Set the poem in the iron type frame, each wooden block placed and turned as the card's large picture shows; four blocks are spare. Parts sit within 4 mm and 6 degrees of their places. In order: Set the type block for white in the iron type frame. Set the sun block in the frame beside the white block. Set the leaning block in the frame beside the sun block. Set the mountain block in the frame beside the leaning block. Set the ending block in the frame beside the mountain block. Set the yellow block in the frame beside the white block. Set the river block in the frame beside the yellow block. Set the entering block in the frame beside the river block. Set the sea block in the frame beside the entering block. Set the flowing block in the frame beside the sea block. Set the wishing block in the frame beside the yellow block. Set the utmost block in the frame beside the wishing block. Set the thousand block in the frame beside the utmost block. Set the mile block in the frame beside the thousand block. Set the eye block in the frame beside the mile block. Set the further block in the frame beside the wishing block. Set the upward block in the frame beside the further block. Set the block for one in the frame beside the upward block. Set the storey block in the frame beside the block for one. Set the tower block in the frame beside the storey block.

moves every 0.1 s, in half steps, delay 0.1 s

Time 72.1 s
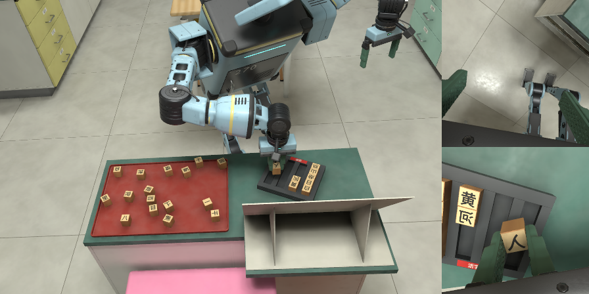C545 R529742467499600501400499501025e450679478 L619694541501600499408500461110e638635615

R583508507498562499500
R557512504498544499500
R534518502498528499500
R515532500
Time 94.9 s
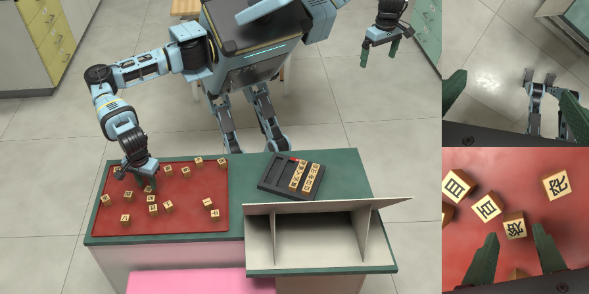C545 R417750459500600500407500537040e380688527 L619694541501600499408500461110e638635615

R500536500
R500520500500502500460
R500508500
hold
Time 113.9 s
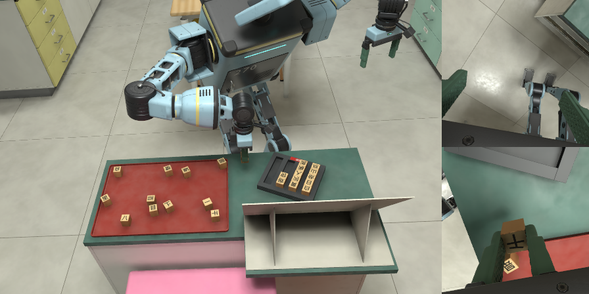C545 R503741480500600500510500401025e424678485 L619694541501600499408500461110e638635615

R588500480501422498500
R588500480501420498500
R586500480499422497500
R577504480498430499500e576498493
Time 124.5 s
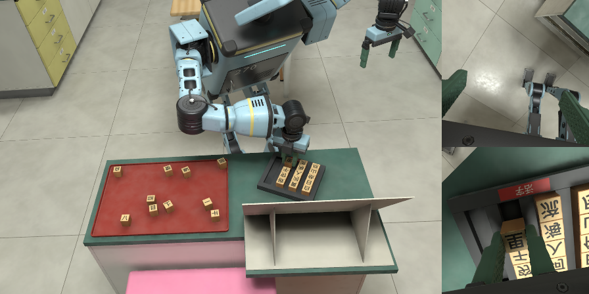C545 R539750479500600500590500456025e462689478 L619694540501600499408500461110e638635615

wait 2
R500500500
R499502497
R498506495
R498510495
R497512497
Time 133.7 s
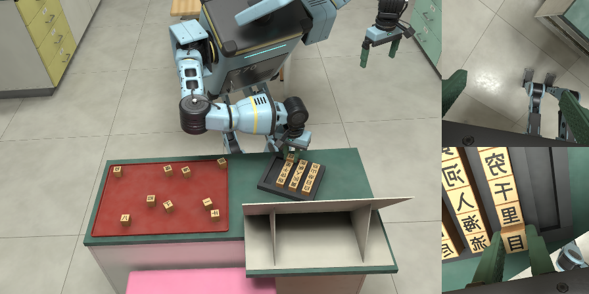C545 R541751483500600500410500544025e464689478 L619694541501600499408500461110e638635615

R500512500
R500512500
R500512500
R500508500
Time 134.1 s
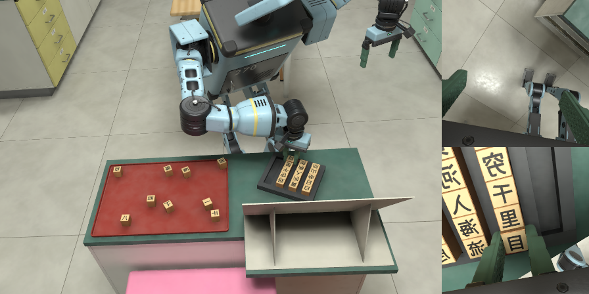C545 R541753483500600500410500544025e464690478 L619694541501600499408500461110e638635615

R500504500
hold
hold
R500500500500500500510
R500500500500500500508
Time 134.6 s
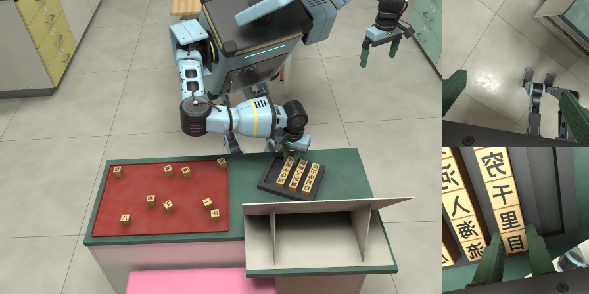C545 R541754483500600500410500544025e464691478 L619694541501600499408500461110e638635615

hold
hold
R500486500
R500462500
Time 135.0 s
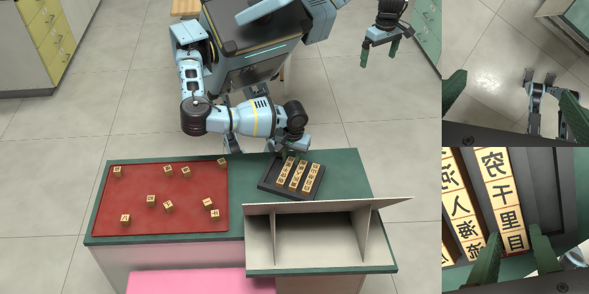C545 R541754483500600500410500544033e464691478 L619694541501600499408500461110e638635615

R494452499500500500507
R482462501500504500500
R457480498500510500500
R430492495500514500500
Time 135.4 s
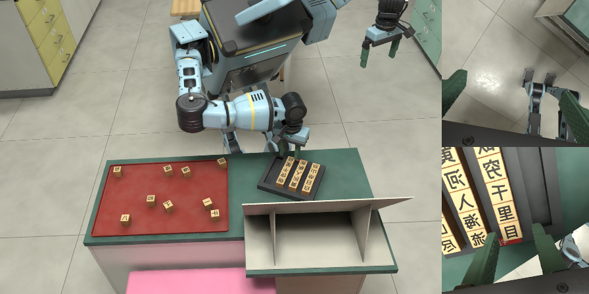C545 R538745484500600500411500546040e462687478 L619694541501600499408500461110e638635615

R406498495500520500500e406490504
R391498494500524500500
R380498494500526500500
R377502495502526501500
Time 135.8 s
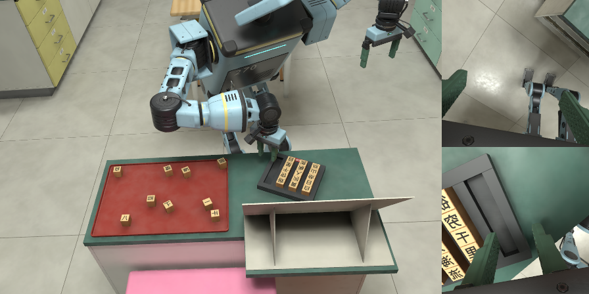C545 R517745482500600500419501559040e443685479 L619694541501600499408500461110e638635615

R377502495502526501500
R375500494499526502500
R380500494499526502500e393496561
R380500494502526501500e393492572
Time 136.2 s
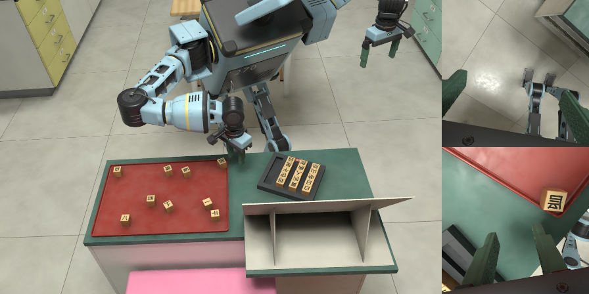C545 R490745481500600499432501574040e416686488 L619694541501600499408500461110e638635615

R380502494502526501500
R378504493500526500500
R384506494499526502500
R399512496499522502500
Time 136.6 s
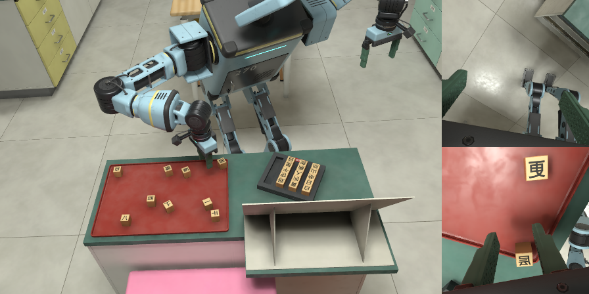C545 R464745479501600500448501586040e394687506 L619694541501600499408500461110e638635615

R421514495500516500500
R447516496500512500500
R470512498
R489506500
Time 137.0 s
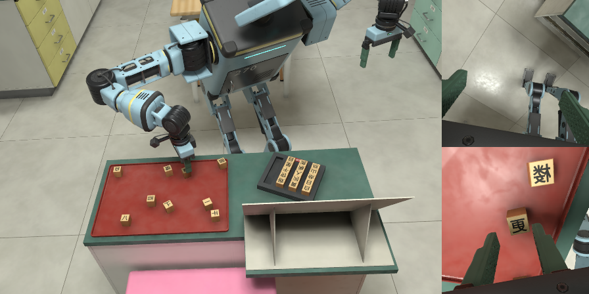C545 R449749478501600500459501591040e384688520 L619694541501600499408500461110e638635615

hold
hold
hold
R501522503
R502542505
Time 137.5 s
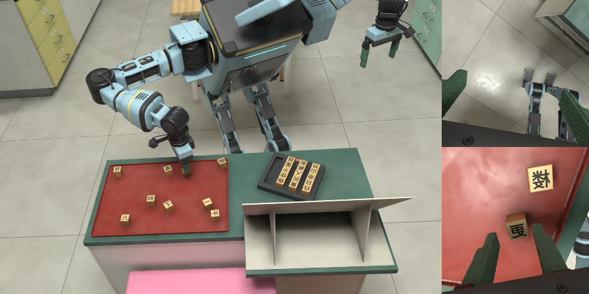C545 R448749478500600500458500591040e383688521 L619694541501600499408500461110e638635615

R500538504
R499522502500500500460
hold
R500502500
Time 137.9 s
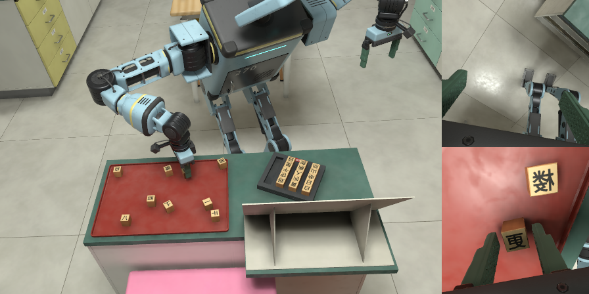C545 R448756479500600500458500591037e384689521 L619694541501600499408500461110e638635615

hold
R500496500
R500480500
R500462500
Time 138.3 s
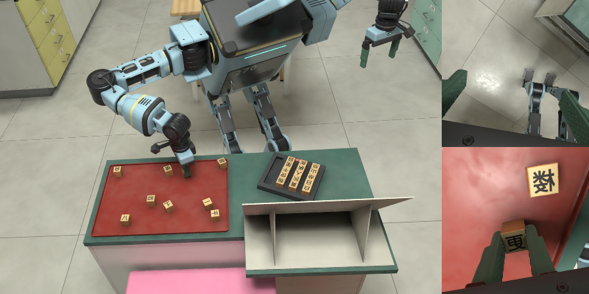C545 R448756479500600500458500591025e384689521 L619694541501600499408500461110e638635615

R500452500
R504448500
R515456496500496500500
R532470492502490501500
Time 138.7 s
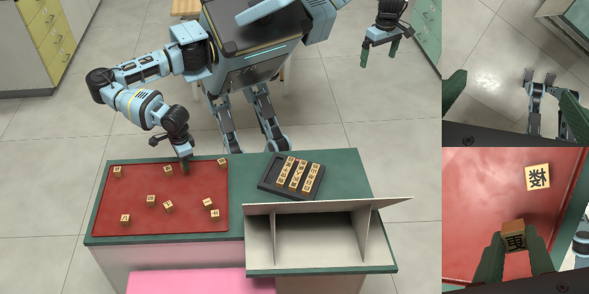C545 R448746479500600500458501591025e383687522 L619694541501600499408500461110e638635615

R560482488502484501500e538492440
R589488483500476500500e556488420
R611496478500470500500e578486406
R625500475500466500500e595492402
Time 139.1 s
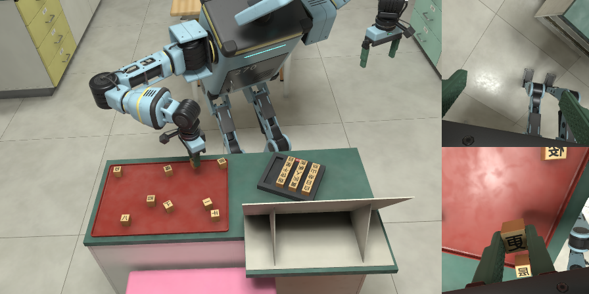C545 R461741477500600500448500585025e391686510 L619694541501600499408500461110e638635615

R632500474498464499500e610496407
R634502475498462499500e611498419
R632502474501464498500e622498430
R628498474501466498500
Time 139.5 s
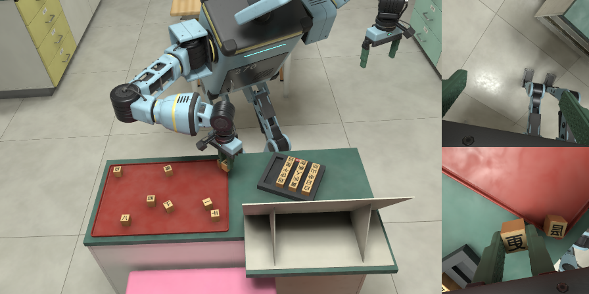C545 R489742471499600500427499568025e414684490 L619694540501600499408500461110e638635615

R618502477498468499500
R603510481498472499500
R572514486499480497500
R541520492499488497500
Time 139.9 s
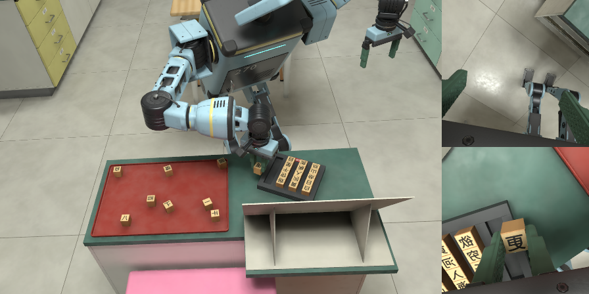C545 R514742467499600500413499549025e438685480 L619694541501600499408500461110e638635615

R518532495498494499500
R503540497
R498530499
R497510501
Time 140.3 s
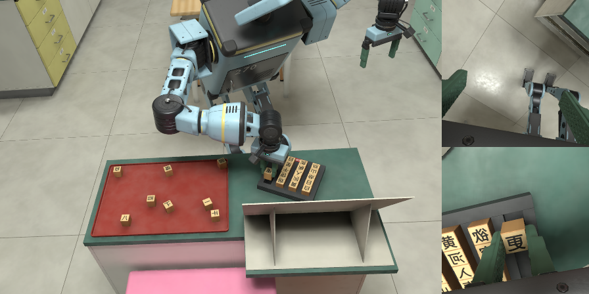C545 R520749466500600500410500544025e444688479 L619694541501600499408500461110e638635615

hold
hold
hold
R501504498
R500508496
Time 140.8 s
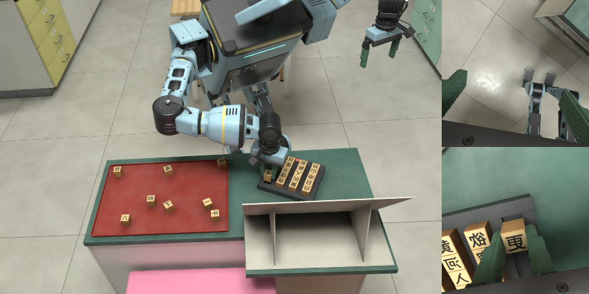C545 R520750466500600500410500544025e444689479 L619694541501600499408500461110e638635615

R500512496
R499512497
R500512500
R498512499
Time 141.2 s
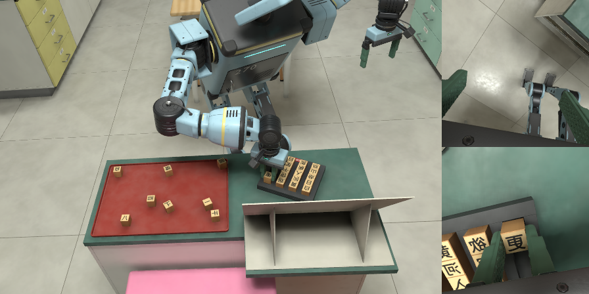C545 R520752465500600500410500544025e444690479 L619694541501600499408500461110e638635615

R499510497
R499506497
hold
hold
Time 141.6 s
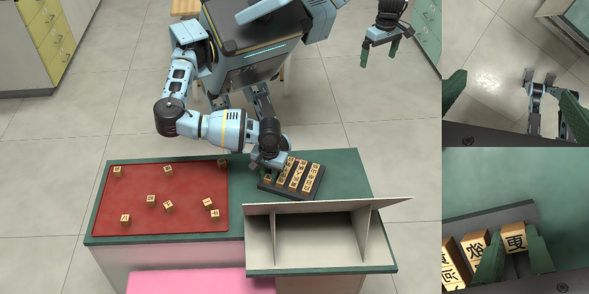C545 R520754465500600500410500544025e444691479 L619694541501600499408500461110e638635615

R500500500500500500510
R500500500500500500508
hold
hold
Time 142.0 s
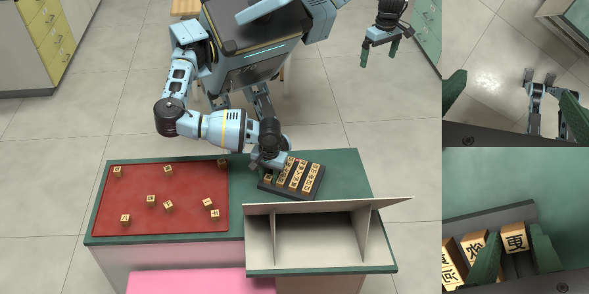C545 R520754465500600500410500544033e444691479 L619694541501600499408500461110e638635615

R500498500
R500480500e498482499
R500456500500500500507
R490452498500496500500
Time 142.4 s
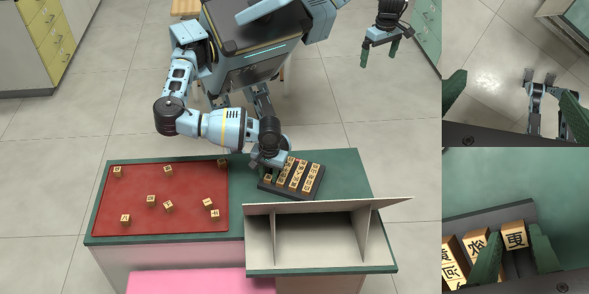C545 R520751465500600500410500544033e444690479 L619694540501600499408500461110e638635615

R475464493500492500500
R448482485500482500500
R420494479500472500500
R393500474502464501500
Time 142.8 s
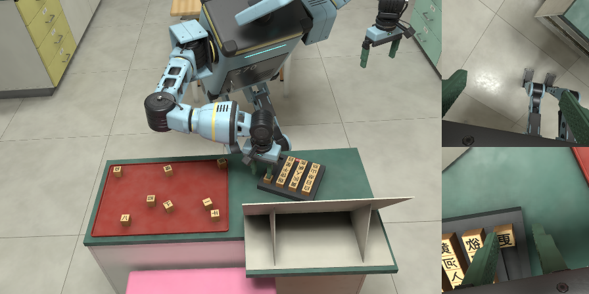C545 R512745462500600499406500535040e438686480 L619694541501600499408500461110e638635615

R380500470502460501500
R372500468502458501500
R373500469500456500500e411496547
R373500469500456500500e418494551
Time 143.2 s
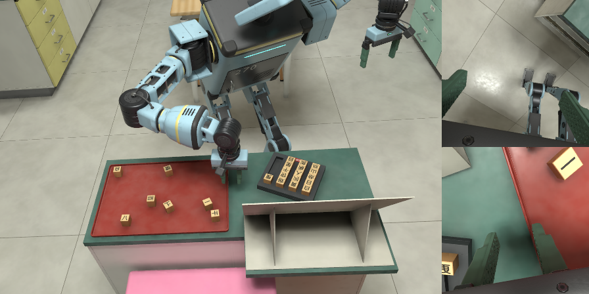C545 R485745456500600500400500505040e418687487 L619694541501600499408500461110e638635615

R372500466501456498500e422498555
R371504466503456499500e435500552
R372508468502456501500
R383510471499460502500
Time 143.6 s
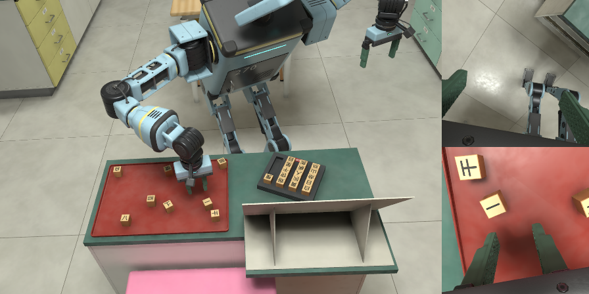C545 R457745448501600500404501473040e401686499 L619694541501600499408500461110e638635615

R400512474499464502500
R425514481500474500500
R453516488500484500500
R478510495500492500500
